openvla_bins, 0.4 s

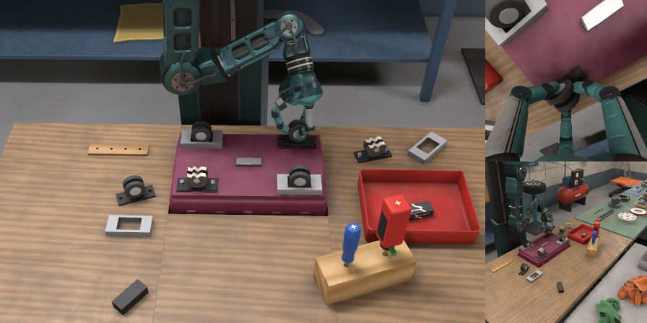R 127 -77 1472, -5 78 63, -44 -58 69, 28, tips 0 -21 152, 18 10 151, -22 13 151. Base. Camera 1096, -1 -70 -72

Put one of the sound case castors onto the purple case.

127 133 129 147 134 122 23 128 128 127 128 128 129 128 128 128 128 128 128
